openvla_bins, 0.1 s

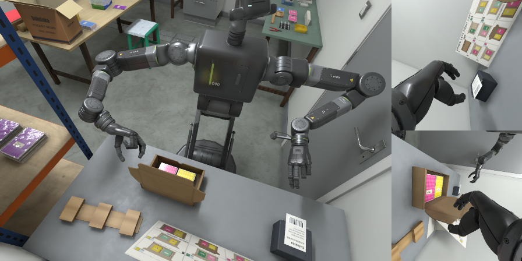R -245 99 760, 20 98 -1, 95 -19 24, 49, tips 15 15 125, 24 78 126, 6 79 125, -10 40 66, -21 39 59. L 382 197 762, 10 99 7, 53 -11 84, 48, tips 15 -15 124, 23 -78 125, 6 -78 125, -10 -40 66, -22 -39 60. Base. Camera 1689, 8 -61 -79

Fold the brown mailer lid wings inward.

128 128 128 128 128 128 129 128 128 128 128 128 128 128 128 128 128 128 128 128 128 128 120 133 133 138 133 125 128 128 128 128 128 128 128 128 128 128 128 128 128 128 128 128 128 128 128
